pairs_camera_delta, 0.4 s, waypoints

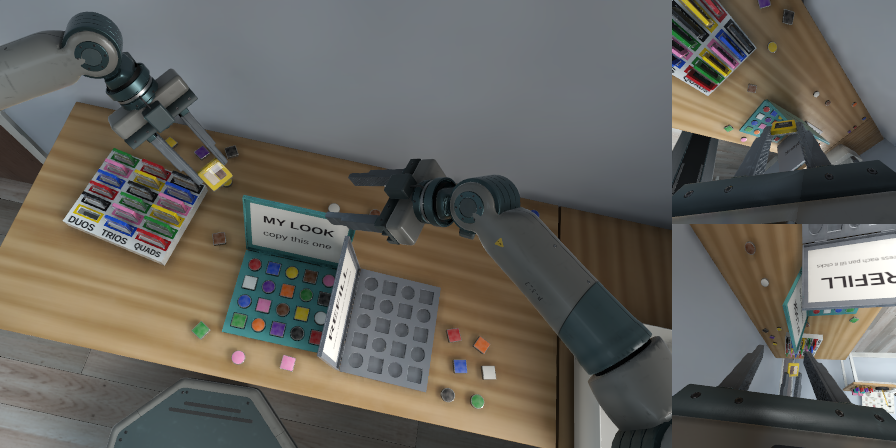R 18 -44 771, -68 -7 73, -47 80 -36, 74. L -231 -103 807, 40 56 73, 76 -64 7, 45. Camera 978, 7 -37 -93

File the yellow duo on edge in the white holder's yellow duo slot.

R: position x=+2 y=+0 z=-1 rotation rx=+0.0 ry=+0.1 rz=-0.1 | L: position x=-106 y=+11 z=+23 rotation rx=+10.5 ry=+1.9 rz=+18.4 grip=-6
